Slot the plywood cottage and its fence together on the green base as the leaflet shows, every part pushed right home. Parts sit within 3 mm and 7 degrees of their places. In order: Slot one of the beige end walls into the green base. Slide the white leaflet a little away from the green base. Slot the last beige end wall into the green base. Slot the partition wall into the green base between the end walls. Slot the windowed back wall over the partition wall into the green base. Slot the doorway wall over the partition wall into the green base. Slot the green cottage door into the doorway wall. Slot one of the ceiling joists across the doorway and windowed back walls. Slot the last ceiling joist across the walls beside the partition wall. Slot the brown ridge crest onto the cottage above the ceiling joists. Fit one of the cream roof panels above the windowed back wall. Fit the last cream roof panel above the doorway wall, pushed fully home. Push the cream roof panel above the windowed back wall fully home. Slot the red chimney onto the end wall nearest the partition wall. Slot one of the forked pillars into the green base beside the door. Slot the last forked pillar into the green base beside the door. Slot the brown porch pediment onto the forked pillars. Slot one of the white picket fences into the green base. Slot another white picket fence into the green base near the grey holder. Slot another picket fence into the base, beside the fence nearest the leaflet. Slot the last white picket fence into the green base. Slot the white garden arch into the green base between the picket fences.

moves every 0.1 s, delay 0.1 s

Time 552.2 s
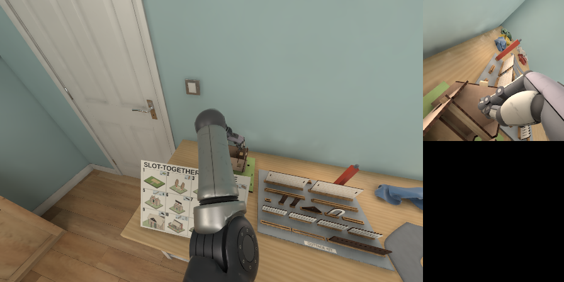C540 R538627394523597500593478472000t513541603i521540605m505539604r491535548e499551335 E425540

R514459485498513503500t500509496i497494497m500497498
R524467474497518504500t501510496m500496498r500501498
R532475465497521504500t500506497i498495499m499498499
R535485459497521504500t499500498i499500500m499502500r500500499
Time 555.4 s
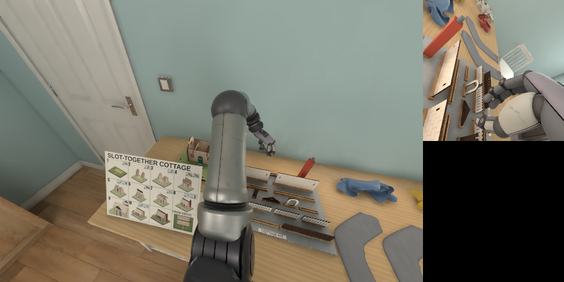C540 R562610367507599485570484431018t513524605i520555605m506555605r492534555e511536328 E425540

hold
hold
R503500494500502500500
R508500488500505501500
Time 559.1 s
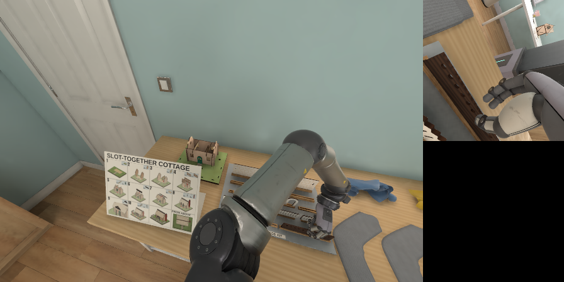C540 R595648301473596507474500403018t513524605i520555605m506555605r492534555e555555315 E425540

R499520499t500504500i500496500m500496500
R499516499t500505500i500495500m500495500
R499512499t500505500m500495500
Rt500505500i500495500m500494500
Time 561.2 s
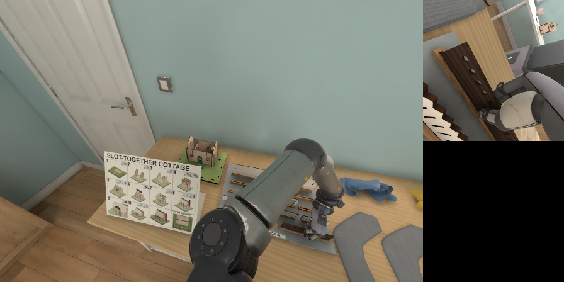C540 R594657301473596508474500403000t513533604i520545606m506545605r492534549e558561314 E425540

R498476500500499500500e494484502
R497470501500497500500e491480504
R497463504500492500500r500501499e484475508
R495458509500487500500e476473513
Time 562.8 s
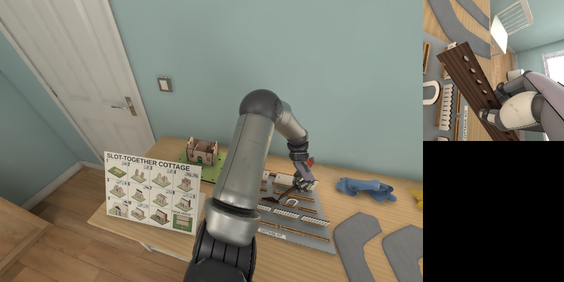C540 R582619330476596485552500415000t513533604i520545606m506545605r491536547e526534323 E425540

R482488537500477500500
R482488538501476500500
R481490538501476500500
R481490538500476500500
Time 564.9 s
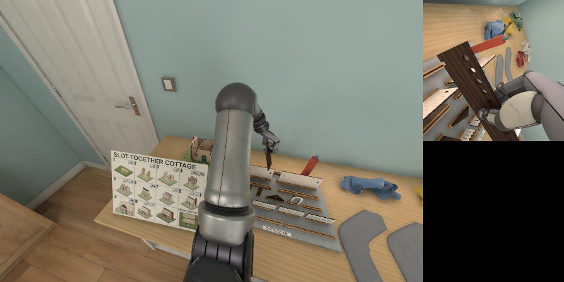C540 R564611367494596472598501480000t513533604i520545606m506545605r491536547e511531324 E425540

B552532500
B552533500
B550532501
B546529501
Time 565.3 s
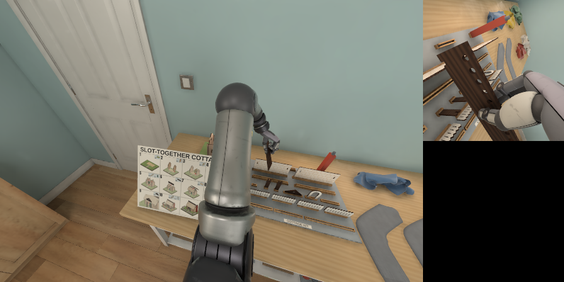C540 R565610368494596473598500480000t513533604i520545606m506545605r491536547e513531324 E425540

B538524500
B528518500
B518511500
hold
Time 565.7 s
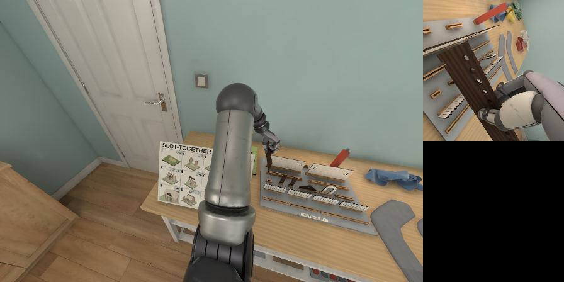C540 R565610368495596473598500480000t513533604i520545606m506545605r491536547e515531325 E425540

R503500499
hold
hold
hold
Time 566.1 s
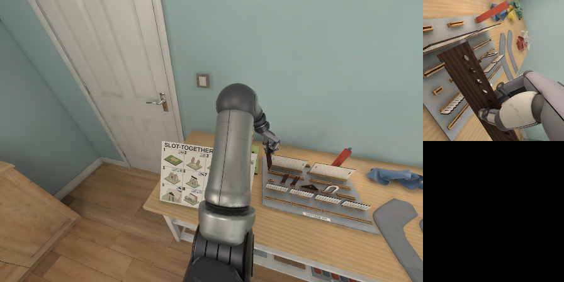C540 R565611368494596472598500480000t513533604i520545606m506545605r491536547e513531324 E425540

hold
hold
hold
R497499505500496500500
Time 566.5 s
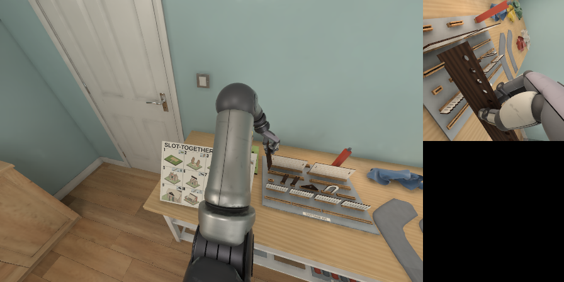C540 R565610368494596473598500480000t513533604i520545606m506545605r491536547e513531324 E425540

R494497511500492500500
R490497518501488500500
R488497523501485500500
R487497528501482500500
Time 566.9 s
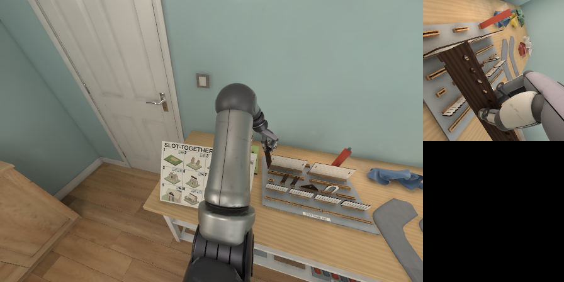C540 R564610371496596472599500488000t513533604i520545606m506545605r491536547e513531324 E425540

R485496532501479500500
R484497534501478500500
R484497535502477500500
R484497535502477499500
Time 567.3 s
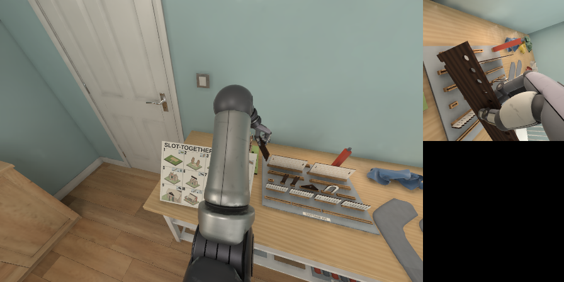C540 R559609382502596473599500511000t513533604i520545606m506545605r491536547e512533326 E425540

R485498534502477499500
R485498533501477499500
R485499533501477500500
R485499532501477500500
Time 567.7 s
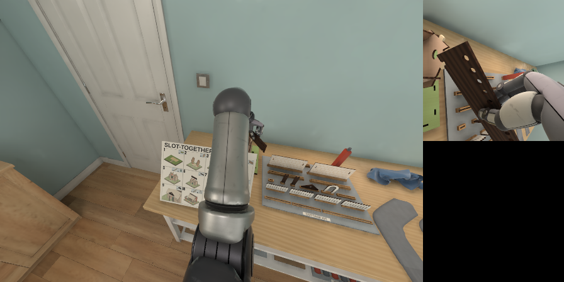C540 R554609394510597476593499537000t513533604i520545606m506545605r491536547e512535327 E425540

R486500531502477500500
R486501531502477499500
R486502530502477499500
R487502529501477499500
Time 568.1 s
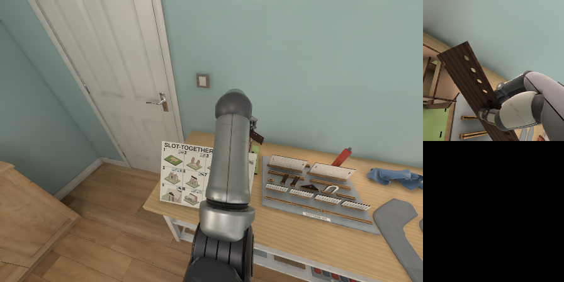C540 R550609405517597481579498561000t513533604i520545606m506545605r491536547e513538329 E425540

R487503528501477499500
R488504526501477499500
R489506524501477499500
R490508521501477499500
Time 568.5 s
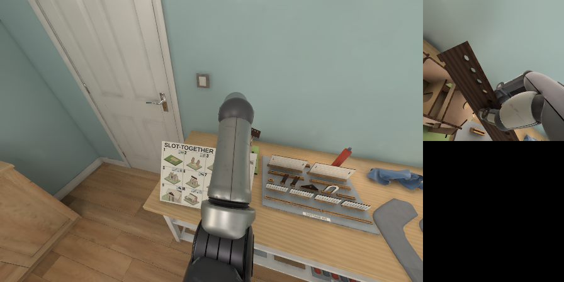C540 R546610416522597487559497581000t513533604i520545606m506545605r491536547e515542331 E425540

R491509518501478499500
R493511513501480499500
R495510508501484499500
R497507503500490500500
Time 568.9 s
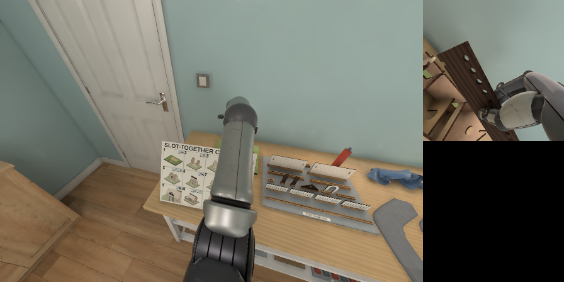C540 R543614423526596494536496593000t513533604i520545606m506545605r491536547e519547332 E425540

R498503501500495500500
hold
hold
hold
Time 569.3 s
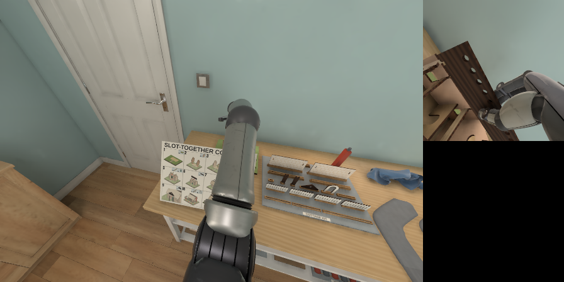C540 R542616424527596497527496596000t513533604i520545606m506545605r491536547e520548332 E425540

R499500498502500499500
R499502497504500499500
R499503497505500498500
R499504497506500498500
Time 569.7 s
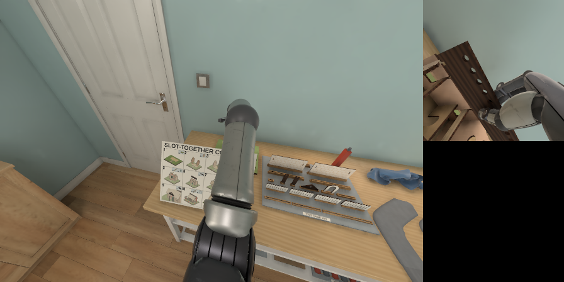C540 R542616424527596499527493596000t513533604i520545606m506545605r491536547e519547332 E425540

R499504497505500498500
R499504497504500499500
R498503497503500499500
R499503498
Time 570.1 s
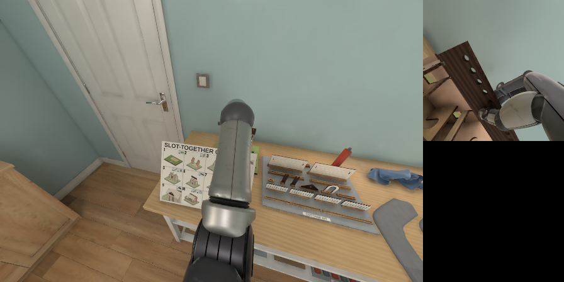C540 R542618424529596505527487595000t513533604i520545606m506545605r491536547e516545332 E425540

R499503499
R499503499
R499503499
R499503499
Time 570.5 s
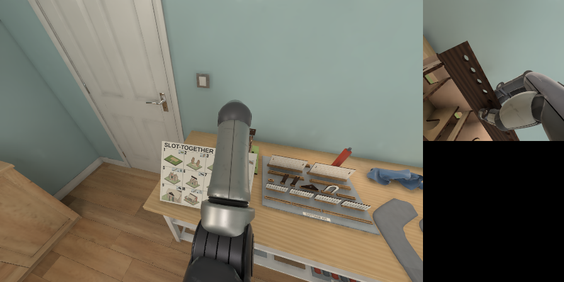C540 R542619424530595506527486595000t513533604i520545606m506545605r491536547e515545332 E425540

R500504499
R500504499
Ri498493497m498494498
hold
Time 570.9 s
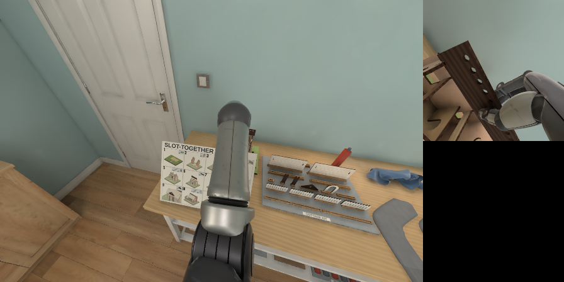C540 R542620424530595506527486595000t513534604i520545606m506545605r491536547e515546333 E425540

hold
hold
hold
R501502499498500501500t503519492i498489495m500491496
R501502499496500501500t504526487i497486493m500488493
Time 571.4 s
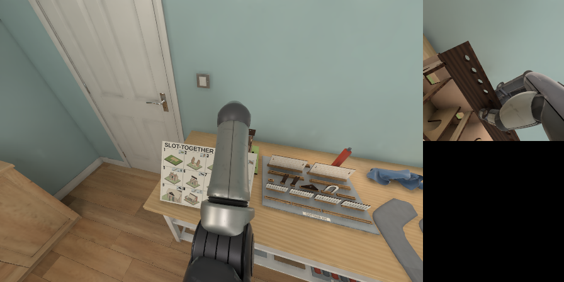C540 R542620424530595506527486595000t513534604i520545605m504545606r491536547e514546333 E425540

R501502499494500502500
R501502498492500502500m499488493
R500502498490500503500i497486493m497488493
R500503498489500503500
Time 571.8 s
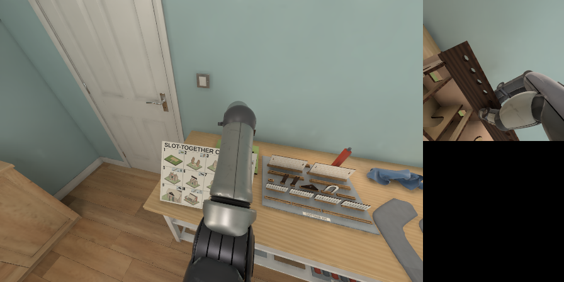C540 R542620424528596499527493596000t513534604i519545605m506545605r491536547e518548333 E425540

R500503497487500504500
R499502497486500504500t503527486i494489495m498488494
R498501497487500504500
R498501496489499504500
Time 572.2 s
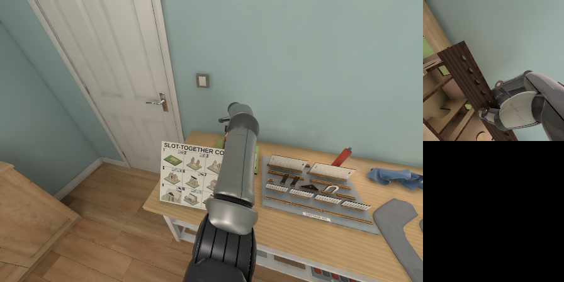C540 R542621423524596485527508596000t514534604i522545605m508545605r491536547e522555334 E425540

R498501496494499502500t502526487i495486494m496487493
R498502496500500500500
R499503496506500498500
R500504496509500497500i500484492
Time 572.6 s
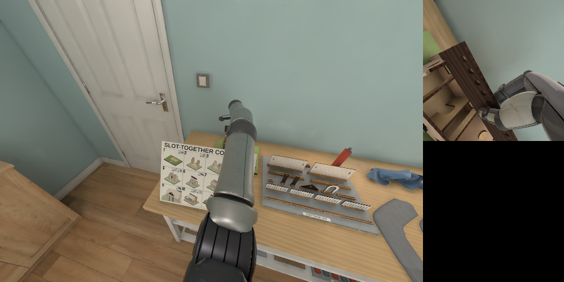C540 R541621423522596481527513596000t514534604i516545605m507544605r491536547e522561335 E425540

R500504497511500497500
R500505498511500497500
R500505499509500497500t502527486i499486493
R499506500
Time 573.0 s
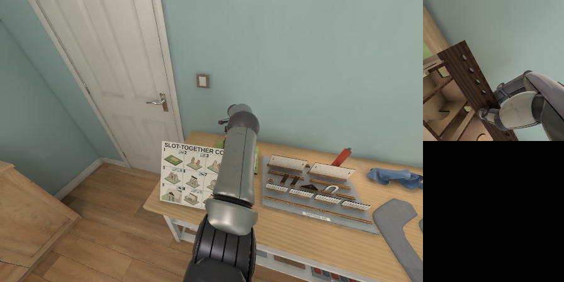C540 R542622424526596493527500596000t514533604i518544605m507544605r491536547e521553334 E425540

hold
R500505499501500500500
Ri501485492
hold
